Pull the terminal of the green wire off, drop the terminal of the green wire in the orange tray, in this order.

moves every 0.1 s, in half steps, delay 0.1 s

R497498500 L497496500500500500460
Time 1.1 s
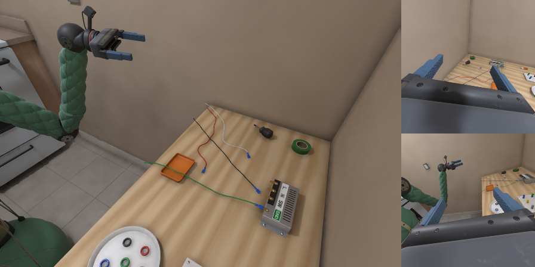C541 R406558252532507594594509467110e299642188 L450554420599507486485518403110e336659442

L504500490501500501460
L514506478502500504460
R497496497 L529514461500502508500
L544522445502504513460
L553528432504504517460
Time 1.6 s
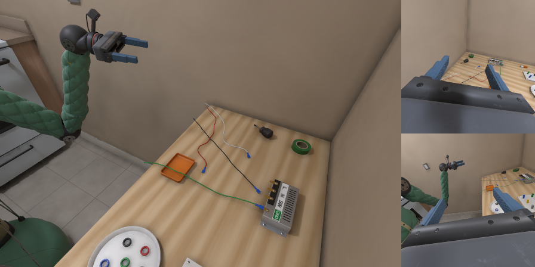C541 R406558252532507594594509467110e299642188 L455557414598512485483518403074e339658441

L555530426504504520460
L556530424504504522478
L559532421504506525500
L559534421504506528500
L556532424504506528500
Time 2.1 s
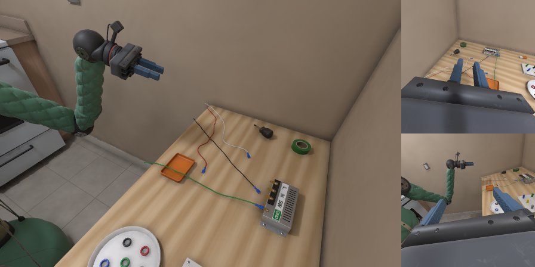C541 R406558252532507594594509467110e299642188 L472567394593532482475517405024e357651442

L558532423504508528500
L556532424504508528500
L555532423504506528500
L555532423506506529500
L555530423506508529500e582464453
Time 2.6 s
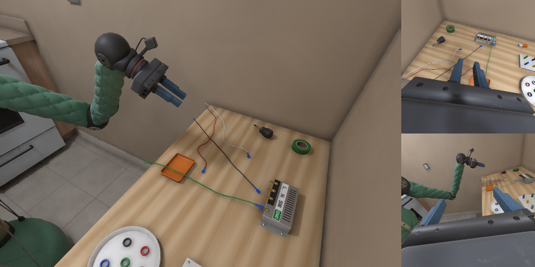C541 R406558252532507594594509467110e299642188 L491578370578559479465513407024e384636439

L555530423504508528500e579462450
L555530423503506527500e576442474
L556528424504506528500e575436476
L555530426504506525500e572436470
R496498499 L552532426503506524500e564456450
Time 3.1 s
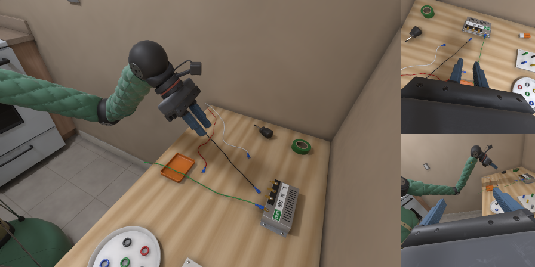C541 R406558252532507594594509467110e299642188 L507588350558578479457507410024e404622431

L557536427503506524500
L555540426503506521500e555468432
L554546430502506518500e549464442
L553550440502504515500
R496496502 L548556446501502511500
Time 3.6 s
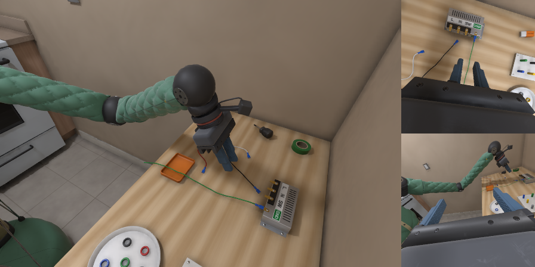C541 R406558252532507594594510467110e299642188 L522599333542588479452502412024e416614418

L544560454499502504500
L532550470
L519536482
L509518490
L502504494
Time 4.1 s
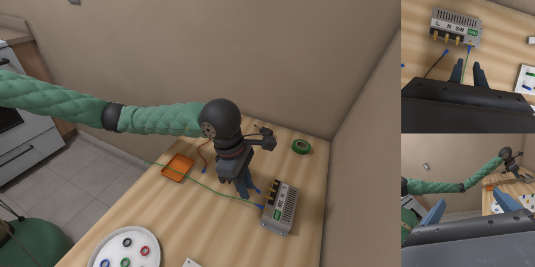C541 R406558252532507594594509467110e299642188 L531614324538590479451500413024e419614408

L499498499
hold
L497496500
hold
R497498497 L497494500
L494492500
L494490500
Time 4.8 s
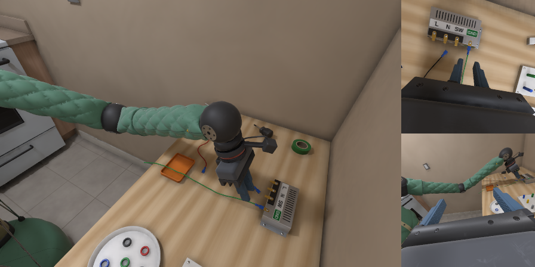C541 R406558252532507594594509467110e299642188 L532614324538590479451500413024e419615407

hold
hold
hold
L505512494
R497496500 L514528491e503510470
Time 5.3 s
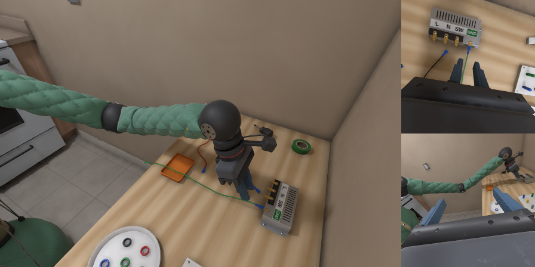C541 R406558252532507594594509467110e299642188 L532614324539590479451500413024e419614407

L521538489
L521540489
L516532491
L509520492
L503506497
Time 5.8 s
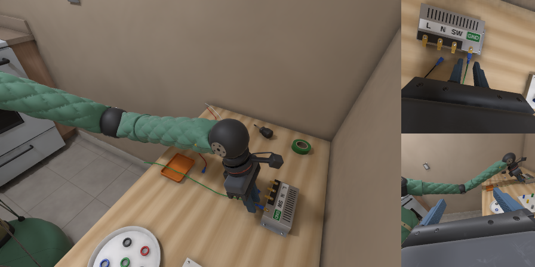C541 R406558252532507594594509467110e299642188 L537625321538590479451500413024e419617403

hold
hold
L499496499500500500476
hold
L497496500
hold
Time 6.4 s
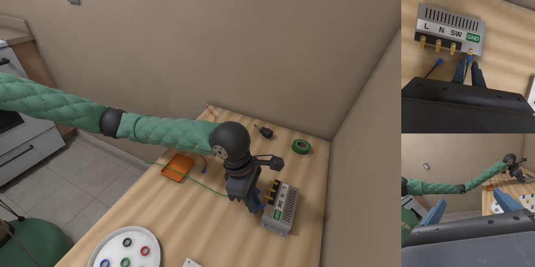C541 R406558252532507594594509467110e299642188 L538625321538590479451500413007e419617402

hold
hold
L494496498500492500500
L490496496500476500500
L487496497
L489496501500510500500
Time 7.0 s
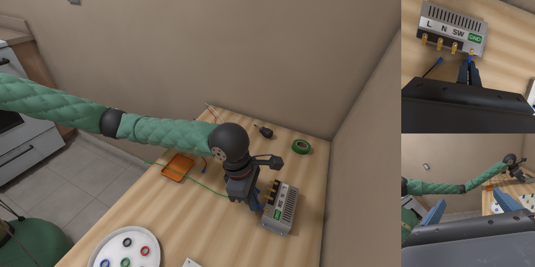C541 R406558252532507594594509467110e299642188 L538625321541590482459500409004e419617402

L492496506500532503500
L494496510500538503500e506492502
hold
L489496501501490501500
R497498500 L487494497501470501500
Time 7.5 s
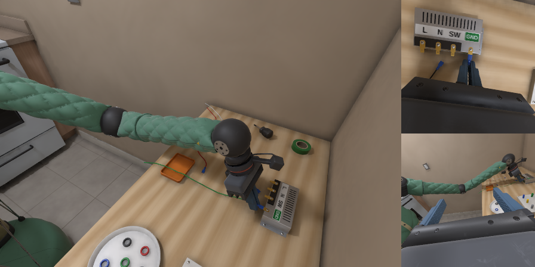C541 R406558251532507594594509467110e299642188 L538625322537589474443500418004e419616404

L485496492501464501500
R496496499
L489496501500512503500
L491494508500532503500
R497498500 L494494513500536503500
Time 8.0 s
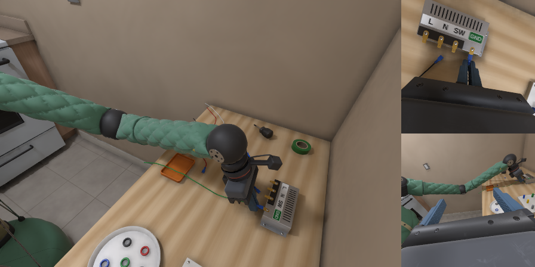C541 R406558252532507594594509467110e299642188 L537625321540589481457500410004e419617403

hold
R497496500 L490496502501492501500e500506482
L487496497501470501500e497514470
L485494492501464501500
R496498499
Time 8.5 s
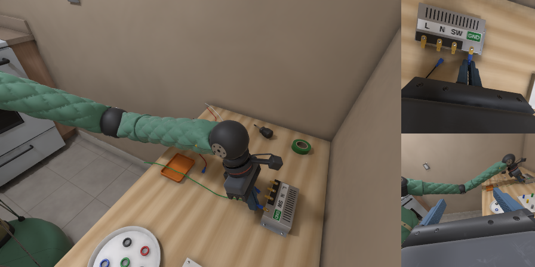C541 R406558252532507594594509467110e299642188 L537625322540590480456500410004e418618402

L490496502500510500500
R496496499 L492496509499532501500
L494496513500538503500
hold
L489496501501490501500
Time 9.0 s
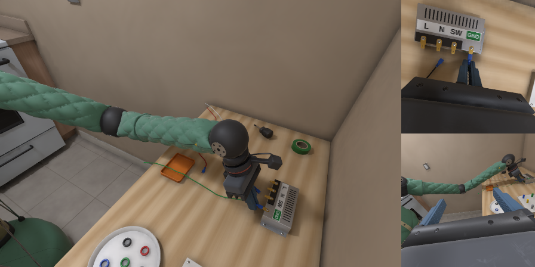C541 R406558252532507594594509467110e299642188 L537625322536589474443500418004e419616405

R497498500 L487496497501470501500
L485494492501464501500e501514466
hold
L490496502501510501500
L492496509500532503500
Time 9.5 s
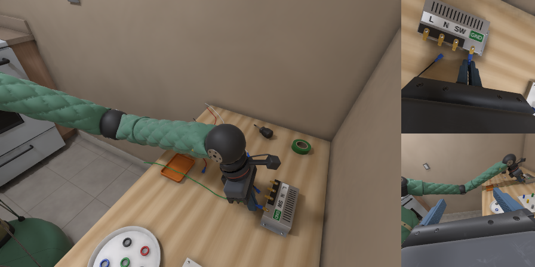C541 R406559252532507594594510467110e299642188 L536625322541589482460500408004e418618403

R497496500 L495496512500538503500
L493496507
L490496502501490501500
R497498497 L487496497501470501500
L485496492501464501500e498514466
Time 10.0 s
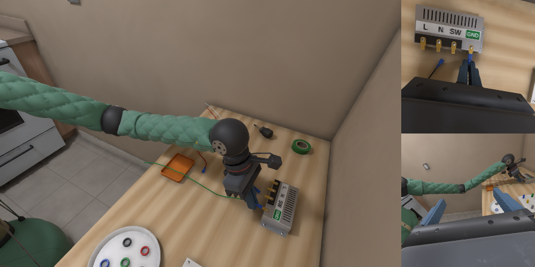C541 R406558252532507594594509467110e299642188 L537625322537590476447500415004e419616405

hold
L492496500500510500500
L495496509499532501500
R497496500 L495496512500538503500
L495496506501520501500
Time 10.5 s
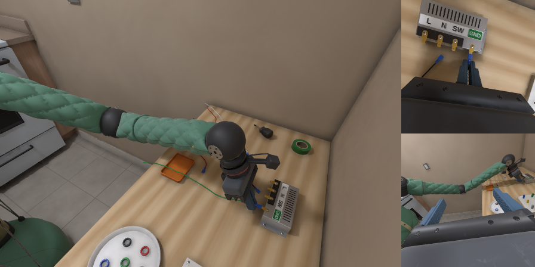C541 R406558252532507594594509467110e299642188 L536625322539589478451500413004e418617405

R497498500 L493496499500490500500
L493496493500470500500
R497498497 L492496491500462500500
L495496493501480499500
L497496503501510499500
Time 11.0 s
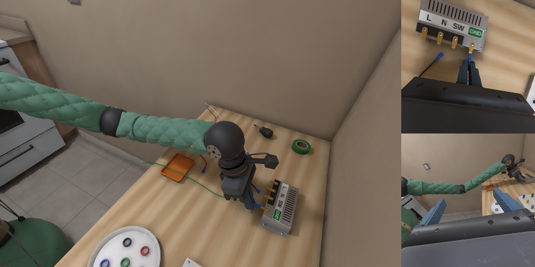C541 R406558252532507594594509467110e299642188 L535625322540590482461500408004e418618404

L499494510500530500500e504494501
L502496510499538501500e504492501
R497498500 L499496504500522500500
L496496499500490500500
L494496495500478500500
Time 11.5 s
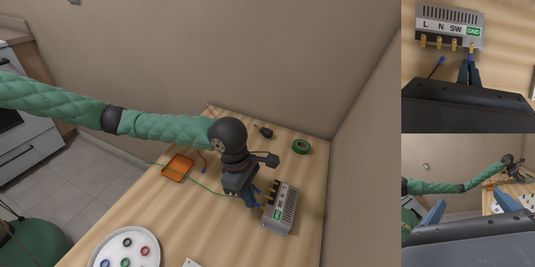C541 R406558252532507594594509467110e299642188 L535625323536590475443500418004e418616407

R497496497 L496496496501486499500
hold
L497496500500500500500
R497498500
hold
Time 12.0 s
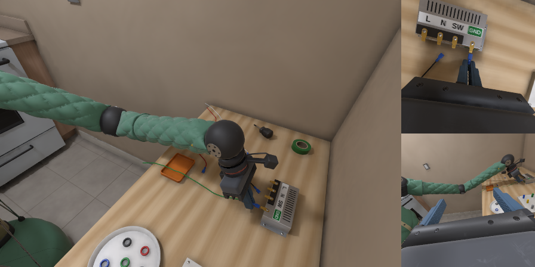C541 R406558252532507594594509467110e299642188 L535625323538590479452500413004e418617406

L489492503
L474488511
L462472522
L456446528e494498522
L451426531499496501500e497494521
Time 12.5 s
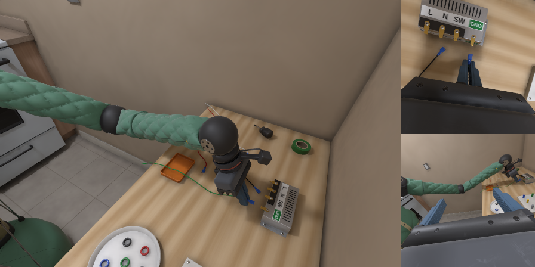C541 R406558252532507594594509467110e299642188 L530623325539590479452500412004e416618410

L447422536500488503500e498490523
L437424543502484504500e496484534
L429434549502480504500e495466563
L422454554502478504500e488466577
L414468560502478504500e477460592
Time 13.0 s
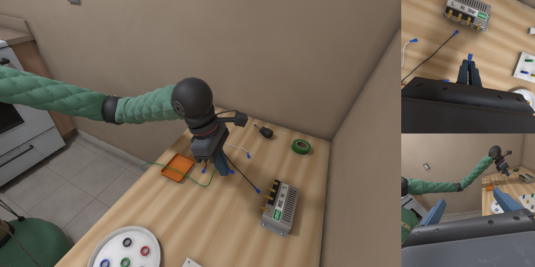C541 R406558252532507594594509467110e299642188 L515604336539590483462500408004e414613423

L411488560502478504500e467472588
L414506560502478504500e459492573
L420532554499480504500e451510561
L429554547499484504500e445516556
L446572537502490504500e449520545
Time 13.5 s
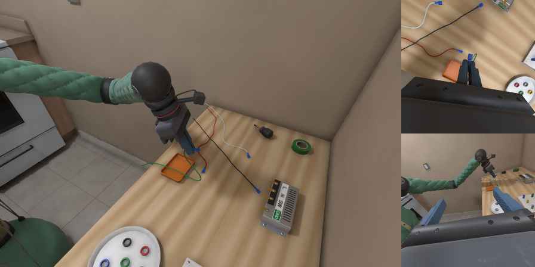C541 R406558252532507594594509467110e299642188 L493604352540591492481499402004e403608447

L462578525501494501500
L477568514
L486548506
L490536505
L492526503
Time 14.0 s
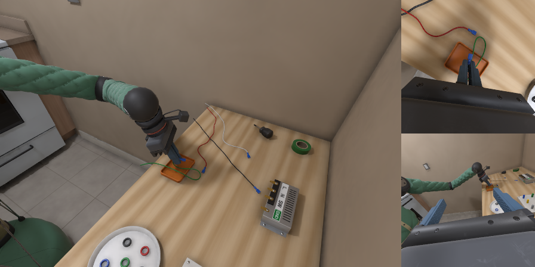C541 R406558252532507594594509467110e299642188 L483623358539592494486500401004e390612458

L492518503
hold
L497498500
hold
hold
hold
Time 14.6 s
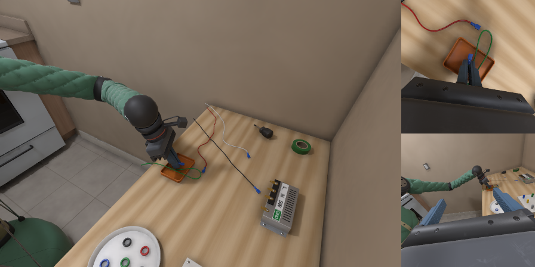C541 R406558252532507594594509467110e299642188 L483627359539592494486500401004e389612459

L497496500500500500536
hold
hold
hold
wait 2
L497494500
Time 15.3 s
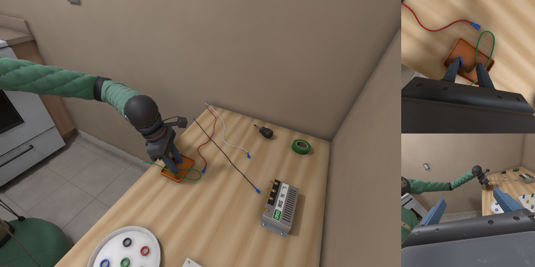C541 R406558252532507594594509467110e299642188 L483627359539592494486500401040e389612459

L497480500
L496464499
L492442500
L486426501e521488489
L476414503e521484492
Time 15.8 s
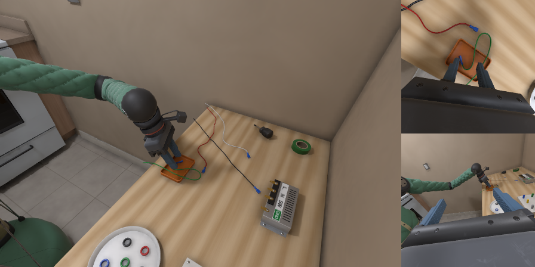C541 R406558252532507594594509467110e299642188 L482620359539592494486500401040e391610459

L469412505e522456509
L468416506e522436520
L469428505e518448516
L476448503e513456512
L483464501e512454513
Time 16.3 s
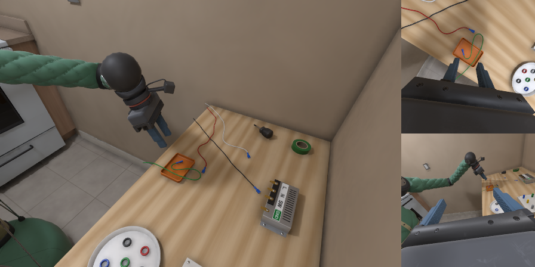C541 R406558252532507594594509467110e299642188 L475599360539592494486500401040e395598463

L492480500e508470509
Le505496497
hold
hold
hold
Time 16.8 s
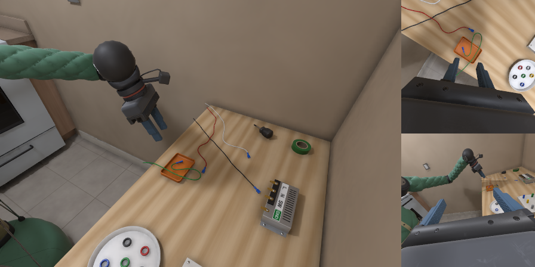C541 R406558252532507594594509467110e299642188 L473595360539592494486500401040e396590466

hold
L497496500
hold
hold
hold
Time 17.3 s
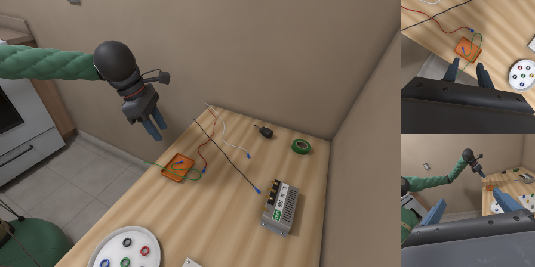C541 R406558252532507594594509467110e299642188 L473595360539592494486500401040e396590466

hold
hold
hold
hold
hold
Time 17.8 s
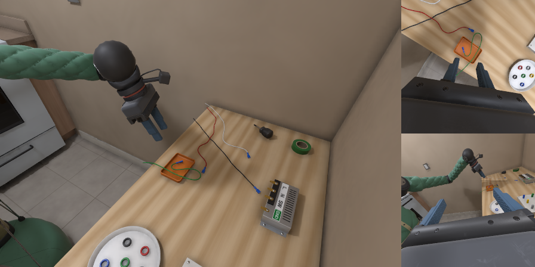C541 R406558252532507594594509467110e299642188 L473595360539592494486500401040e396590466

done
